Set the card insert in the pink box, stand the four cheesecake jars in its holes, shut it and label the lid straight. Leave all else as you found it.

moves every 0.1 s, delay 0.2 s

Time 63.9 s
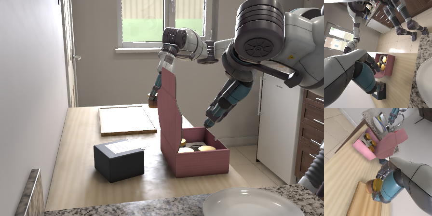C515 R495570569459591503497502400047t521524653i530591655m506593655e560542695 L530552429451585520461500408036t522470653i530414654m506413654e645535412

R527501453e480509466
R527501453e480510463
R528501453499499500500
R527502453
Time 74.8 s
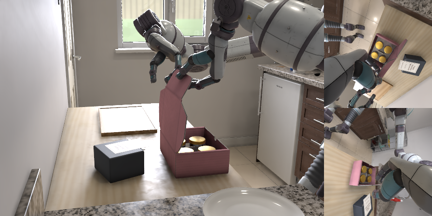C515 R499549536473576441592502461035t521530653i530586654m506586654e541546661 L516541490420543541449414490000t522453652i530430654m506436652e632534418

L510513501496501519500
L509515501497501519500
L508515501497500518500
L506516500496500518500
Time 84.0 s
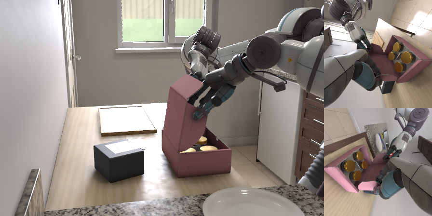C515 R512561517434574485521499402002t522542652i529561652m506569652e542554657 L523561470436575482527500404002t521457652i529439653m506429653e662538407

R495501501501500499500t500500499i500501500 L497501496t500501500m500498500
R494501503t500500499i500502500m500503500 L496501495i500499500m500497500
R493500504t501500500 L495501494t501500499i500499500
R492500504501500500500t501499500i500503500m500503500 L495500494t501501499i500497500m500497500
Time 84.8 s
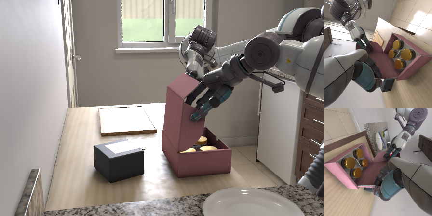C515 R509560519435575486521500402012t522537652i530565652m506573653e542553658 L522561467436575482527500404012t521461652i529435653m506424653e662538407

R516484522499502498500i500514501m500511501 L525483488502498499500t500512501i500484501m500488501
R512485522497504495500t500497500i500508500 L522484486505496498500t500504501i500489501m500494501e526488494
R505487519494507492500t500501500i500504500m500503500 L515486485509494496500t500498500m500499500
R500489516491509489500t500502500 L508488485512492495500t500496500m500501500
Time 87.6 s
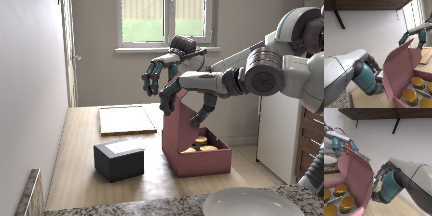C515 R498558523488586451436456438050t522522653i530593655m506593654e554572665 L513559458466586538586545474050t522477653i529407655m506407655e662540407

R505500497499501500500 L504501504
R511500494 L507502510500501500500
R515501489499501500500 L508502516501502500500
R515501485e498506489 L508502520
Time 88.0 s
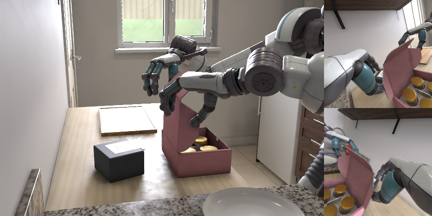C515 R498558523487586451436456438050t522522653i530593655m506593654e554573664 L513559458466586538586545474050t522477653i529407655m506407655e663539407

R514502482500501500500e497506486 L505502522
R514503483t501501500 L504502522t501500500
R517507490 L510506518
R521512498 L518511511
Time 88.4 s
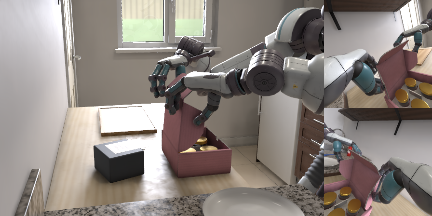C515 R504559517487586450434455439050t520522653i530593655m506593654e554576660 L517560466467586539585545473050t520477653i529407655m506407655e664540407

R523515503t503501501 L522515507
R522517504 L522517506t503499501
R520520503t503501500 L520521505
R517523503t503501500 L517523504i501501500e516501498
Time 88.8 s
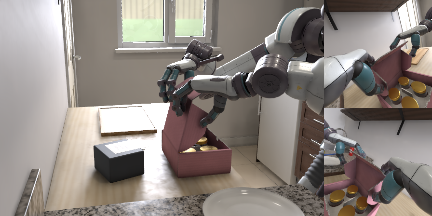C515 R512563515486586451434455440050t520522653i530593655m506593654e556580660 L523564471467586539585545473051t520478653i529406655m506407655e669540406

R513525502t503501500 L513525503
R510525502t503501500 L510525502
R507522501 L507523502
R504516501e507505505 L504517501t502499499i500502499
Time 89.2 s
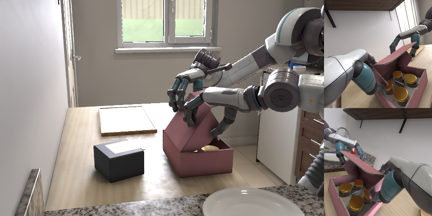C515 R519572516486586450434455440050t522523653i530593655m506593654e562585663 L530573473466586539585545473051t521478654i530406655m506407655e676541405

R502509500e503501504 L502511500
R500505500t501502500 Lt502498499i499504499
hold
Rt501503500 L499502500t501497500i499502500m500501500
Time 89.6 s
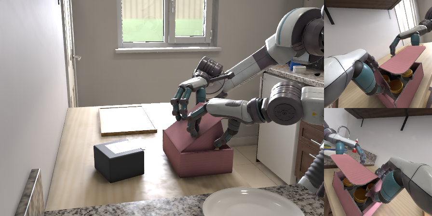C515 R522578517486586450435455440051t522522653i530594655m506593654e565588665 L533579474466586539585546473052t521478653i530405655m506407655e678544406

Ri499499500 Lt500494499i500503500m500502499
hold
L500500500500500500500t501495500
Rt500503499i500498500 Li500504500m500502500
hold
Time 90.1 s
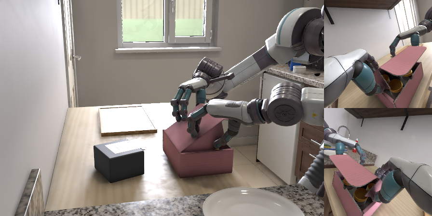C515 R522579517486586450434455440051t522522654i530594655m506593654e565588665 L533580474466586539585546473050t521476653i530405654m506407654e678544406

Rt500504499 L499501500
R500500500t501502500i500499500m500502500 Li500503500
R498497503t501497500i500504500m500505500 Lt500499500i500501500m500501500
R496492507t501494500i500507500m500507500 Lt500501500i500499500m500499500
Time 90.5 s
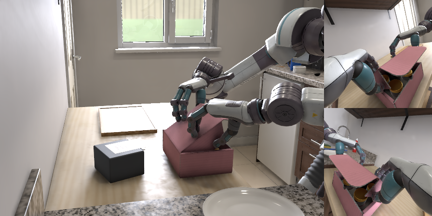C515 R522579517486586451434455440050t521523653i529594655m506593654e565588665 L533580474466586539585546473048t521475653i530405654m506408654e679544406

R494482514t501493500m500505500
R493474519t501495500 Lt500501500i500499500m500498500
R498464520 Lt500501500i500499500m500498500
R507456516t499500500 Lt501502500i500499500
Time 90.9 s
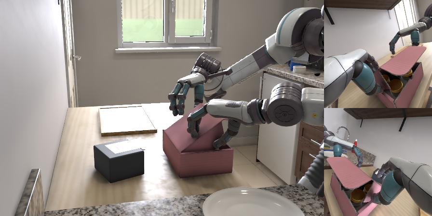C515 R520574521486586451434455440063t522516653i529600655m506600654e564585668 L533580474466586539585546473051t520476653i530404655m506407654e679544406

R515451508 Li500499500
R520452498501500500500e480480488 Li500499500
R522463481e476487470
R523475464
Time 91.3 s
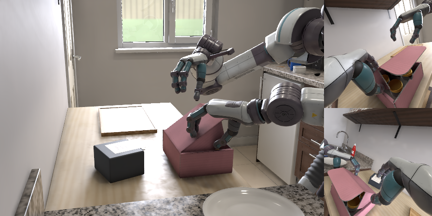C515 R523555526486586450434455440065t521515653i529600655m506600654e560577671 L533580474466586539585546473054t520478653i530402655m506405654e678544406

R524486453 Lt502500500
R522490450
R519501452
R515512456e497510456 Li500501500
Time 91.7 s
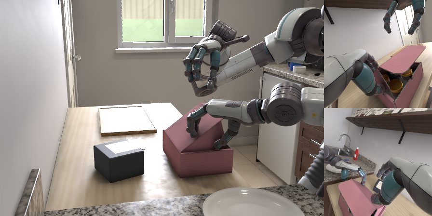C515 R533545511487586451434455439064t521515653i529600655m506600654e550574653 L533580474466586539585546473055t520478653i530402655m506405654e678544406

R511522470e504513476 L500498497499501500500
R508527487e509517495 L499495493498504500500
R506528498e512519506 L497492489496507502500
R505525501e512516509 L494489487494511503500i500502500
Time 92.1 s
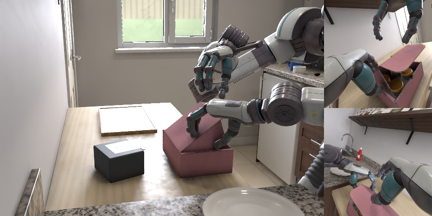C515 R539549496486586451434455439064t521515653i529601655m506600654e548578634 L533580473467586539585546472055t521478653i530401655m506405654e678543406

R504520501 L489489488492514504500i500501500
R502517500 L485494493492516504500t500501500i500501500m500499500
R500513500 L483498496492516503500i500501500
R499509500 L482498496492516503500
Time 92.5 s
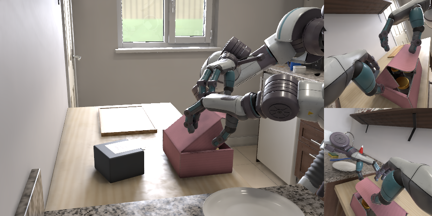C515 R541561496486586451434455439064t521516653i529601655m506600654e553585637 L530575468469588536576546453054t521478653i530403655m506405654e674545407

R499506500 L481498497491516504500i500501500
R500504500t500499501 L479499499491516504500e463502510
L475501503491516504500e460499512
L472505507492516504500
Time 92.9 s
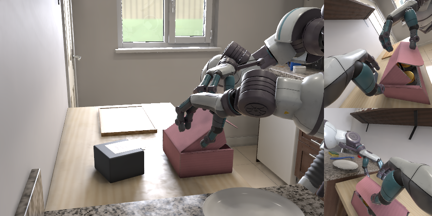C515 R541564496486586451434455439064t521516653i529601655m506600654e555587638 L522575466472591532559543431055t521479653i530404655m506404654e661550410

L468508511491516504500
L465511513491516504500
L465514516491515503500
Rt500500499 L469520519492513503500
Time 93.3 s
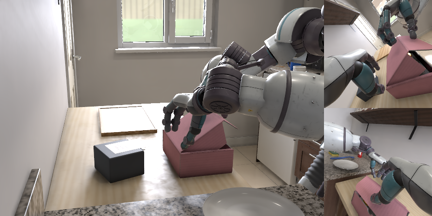C515 R541564496486586451434455439064t522515654i529601655m506600654e555587638 L512577468473592528541537417055t521479653i530404655m506404654e642550417

L479525521494509502500e471503520
Rt499500499 L491528520497504501500e487507511
L499522515
L501516510
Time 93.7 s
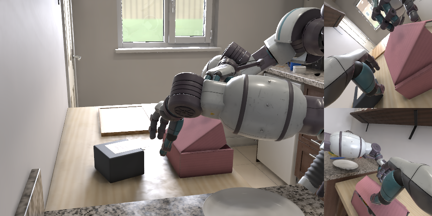C515 R541564496486586451434455439065t523515653i529601655m506600654e555587638 L499585476475594524522530407055t521479653i530404655m506404654e624552428

Rt498501500 L500508506
L500505504
hold
hold
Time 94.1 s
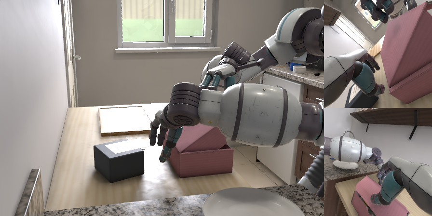C515 R541564496486586451434455439065t522515653i529601655m506600654e555587638 L499592481475594523521529407055t521479653i530404655m506404654e623555429

hold
R497504500 L503500500
R495507500t498501501 L506500501
R493510499499499501500 L509501502499500500500
R491511499 L510500502
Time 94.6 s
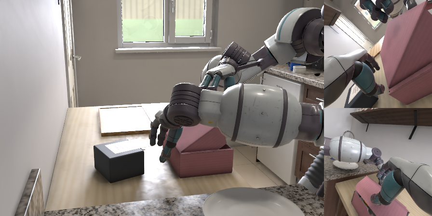C515 R541564496486586451434455439064t522515653i529601655m506600654e555587638 L499593481474594523521529407055t521479653i530404655m506404654e624555429

R488513498t498501500 L509500501
R487514497 L507500500
R489516498t497501499e503502505 L504501501
R493517499500500500500e504503506
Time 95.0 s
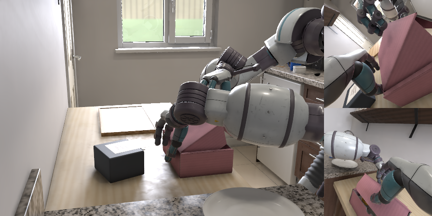C515 R538568495486586450435455439064t522516654i529601655m506600654e556589640 L503592482474594522521528406055t521479653i530404655m506404654e627555427

R497517499501500497500e505504504 Lt501501501
R501516500501500495500e504504502 L502501500t502501501
R505513500501500494500
R508512501501500494500t497502500
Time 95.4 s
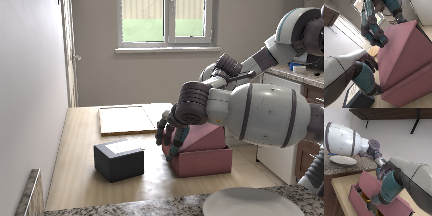C515 R535575495488587451434457439065t522515653i529601655m506600654e558590642 L504592482474594522521528406055t520480653i529404655m506404654e628555427

R508510501502500492500i500499500 L501501501500501501500
R507511501503499490500t499503500m500499500 Lt502500500
R505512500503499488500t501505500i500497500m500497500
R504513500503499487500t502506500i500497500 Li501500500
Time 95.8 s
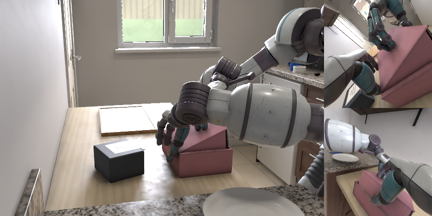C515 R538580495496588453430464439067t520515653i529601655m506603654e559591642 L504592482474594522521528406056t521481654i529404655m506404654e628556426

R503511500502500490500t502506500i500496500m500496500 Lt502499499
R502507500502500494500t501497500i500502500m500497500
R501505500501500496500
Rm500497500 Lt501500500
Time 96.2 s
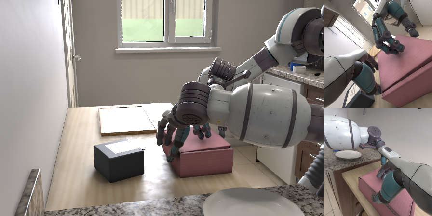C515 R540584496510589456426477437060t521520653i529598655m506603654e559591641 L504592482474594523520528406056t522480654i530404655m506404654e628556426

R501502500m500497500
R501502500 Lt500501501
Rm500496500
hold
R501501500t500502500i500498500m500497500 L500500499t500502500i500498500m500498500
R501496500t500505500i500495500m500495500 L500496498t500504500i500496500m500497500
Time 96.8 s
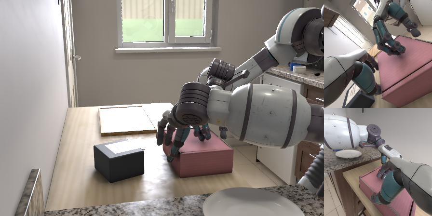C515 R540585496513589456425480437064t521516653i529600655m506602654e559591641 L504592482474594523520528406055t522480653i530404655m506404654e628556426

R499489500t500509500i500492500m500491500 L500490497
R494480499500501503500t500511500i500490500m500490500 L501480494i500497500e500488495
R488475499500503506500t500510500i500489500m500490500 L501473490t499500500i499500500
R480480498500505511500t500509500i500495500m500490500e491489494 L505469483502500500500i500501500
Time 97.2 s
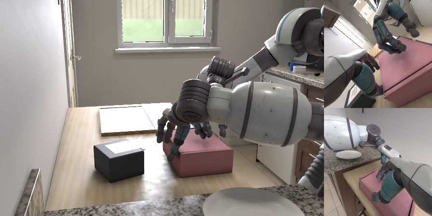C515 R540582496513589456425480437051t521523653i529594655m506595655e558591640 L504590481474594523520528406062t522483653i530401655m506402654e628555426

R473489497500507514500t500502500i500495500m500495500e495493496 L510471476505500499500t500499500
R469494496499508516500t500503500i500496500m500496500e498499496 L516475468508501498500
R469495495499508517500m500499500e500502495 L521478463509501498500
R469496495499508517500t500507498i500495499m500497499 L527481464510501498500
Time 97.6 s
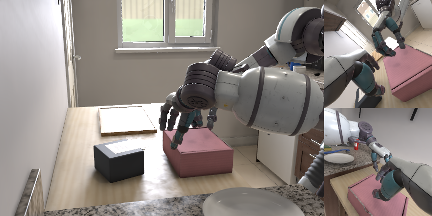C515 R531575495498590456424470442033t522532653i529586655m506584655e555587638 L507579475474593525521531407062t521483653i530401655m506401654e631550423

R468495495499508517500t500500499i500499500m499500500 L531481467510501498500
R466499496499508517500t500499500m500499500 L532487474509502498500
R464501495499508517500e504507494 L530489480507502498500e524499489
R461506495499507516500e504507494 L522494488505501498500
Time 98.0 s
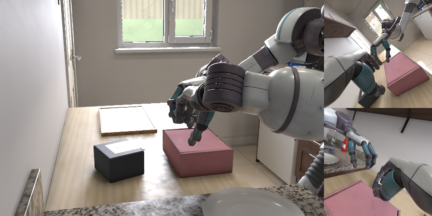C515 R515573493469585457428449452026t522535652i529581654m506583654e555588635 L519569459477589540520545413061t521483653i530401655m506401654e640550418

R461509495499506515500e505507493 L513497493503500499500
R463514496499505512500e506508493 L506500498502501499500
R466514496499505509500e505508493 L503499499
R475512497499503506500
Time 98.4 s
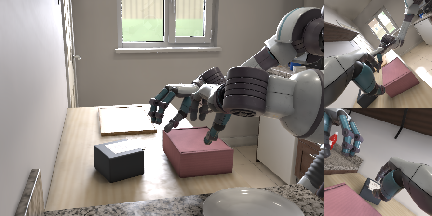C515 R498575491448575460436435459028t521533653i529581655m506582654e556590633 L528566455478586546520550416061t521483653i530401655m506401654e648550414

R485508498499502504500 L500500499
R493503499500501503500
R497501500
hold
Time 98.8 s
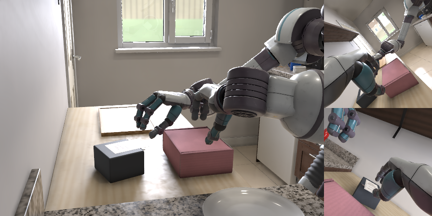C515 R488579490441571462440430462028t521533653i529581655m506582654e558592630 L528566455479586546519550416061t521483653i530401655m506401654e648550414

hold
R500501500
hold
R500501499
R499505499
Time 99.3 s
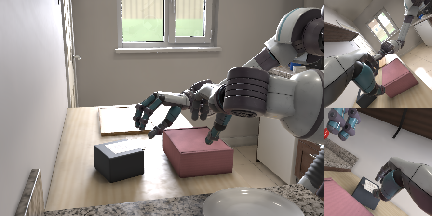C515 R488579490440570462441429462028t521533653i529581655m506582654e558593630 L528566455479586546519550416061t521483653i530401655m506401654e648550414

R498512499
R496518499
R495520497499501500500e506506498
R491515495e502502495
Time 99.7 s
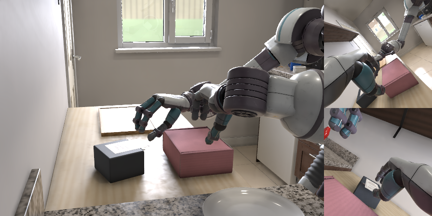C515 R487581490440571462441429462028t521533653i529581655m506582654e559594630 L528566455479586546519550416061t521483653i530401655m506401654e648550414

R489507493e499499493
R489502494e497498493
R492500495e497498494
R495500497e498499496
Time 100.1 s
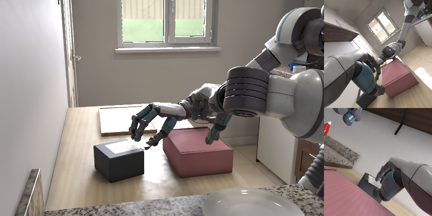C515 R484587488440570462440429463028t521533653i529581655m506582654e560595628 L528566455479586546519550416061t521483653i530401655m506401654e648549414

R498499498e499499497
Re500499499
hold
R500500500
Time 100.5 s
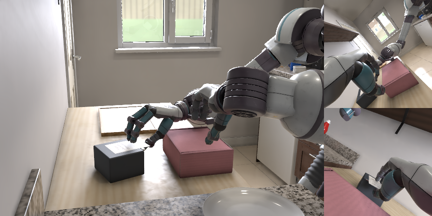C515 R481588486440570462440429463028t521533653i529581655m506582654e559594626 L528566455479586546519550416061t521483653i530401655m506401654e648550414

hold
Rt500501500i500498500m500499500
R500499500t500504500i500495500m500495500
R500498500i500494500
R500497501t500504500i500494500m500495500
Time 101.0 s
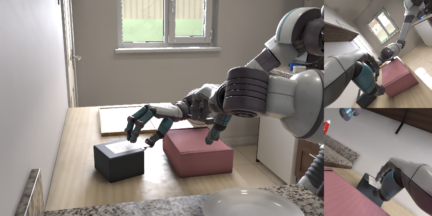C515 R481588486440570462440429463028t521533653i529581655m506582654e559594626 L528566455479586546519550416061t521483653i530401655m506401654e648549414

R501497501t500503500i500494500m500495500
R501497501501500499500t500503500i500494500m500495500
R501497501t500503500i500494500m500495500
R501496501t500504500i500494500m500495500
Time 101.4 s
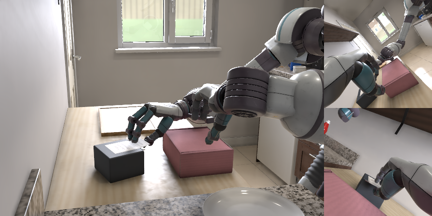C515 R482586486440570462440429463015t522538653i529573655m506575654e559594626 L528566455479586546519550416061t521483653i530401655m506401654e648549414

R501497501500499500500t500504500i500494499m500495500
R501496501t499504500m500495500
R501497501t499504500m500496500
R501498500t500504500i501500500
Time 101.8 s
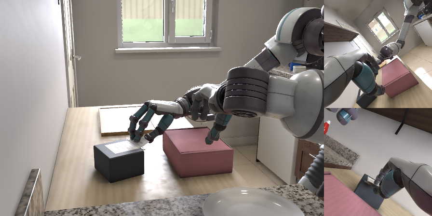C515 R482585487440571462440430462004t522543653i529566655m506569655e558593627 L528566455479586546519550416061t521483653i530401655m506401654e648549414

R500498500t500505500
Rt500506500
R500499500t500506500
R499496500t500504499i499497499m500498499
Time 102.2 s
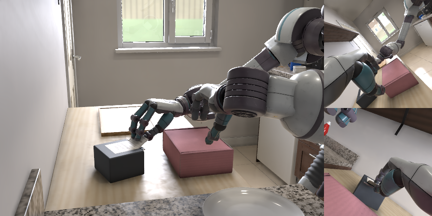C515 R482584487440571462440429462000t522546654i530566655m506566655e558592627 L528566455479586546519550416061t521483653i530401655m506401654e648550414

R498491499t500506497i499494498m500496498
R497485498t500507497
R497481498t500509497i500494498m500496498
R496477498m500497499
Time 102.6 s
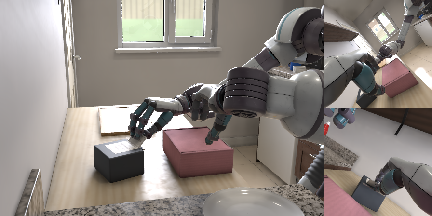C515 R482583487441571462440430462000t522547654i530566655m506566655e557592626 L528566455479586546519550416061t521483653i530401655m506401654e648550414

R498474498e489486496
R500469500e488484497
R505466502500501500500m500496499e489485498
R516469505500503500500
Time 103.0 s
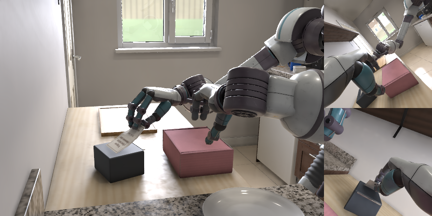C515 R480574486440571462440429462000t521548653i530564654m506565654e553587625 L528566455479586546519550416061t521483653i530401655m506401654e648550414

R527477506500505500500
R536487507500507500500
R541496508501509500500e509513489
R543501508501510500500e510514487
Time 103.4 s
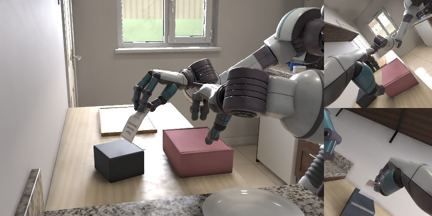C515 R486560488439571464439429465000t521548653i530564654m505564655e551584623 L528566455479586546519550416061t521483653i530401655m506401654e648550414

R543501508500510500500e511514484
R543501508501510500500e512515482
R543500508501510500500e512513480
R542501508501510500500e512512479
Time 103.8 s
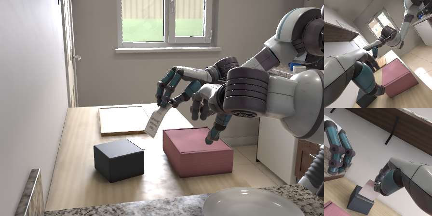C515 R504559492435571472435429473000t521548653i530564654m505564655e555590619 L528566455479586546519550416061t521483653i530401655m506401654e648550414

R538502507501509499500e511511479
R528501505501507499500e508507483
R517500503501505500500e505504488
R508501502e502502493
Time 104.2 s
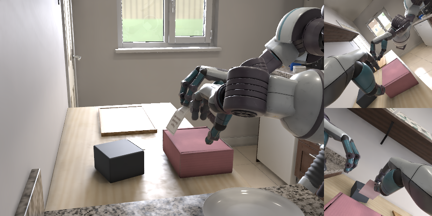C515 R521559496432571481432429481000t521548653i530564654m505564655e560596611 L528566455479586546519550416061t521483653i530401655m506401654e648550414

hold
R501500500
hold
hold
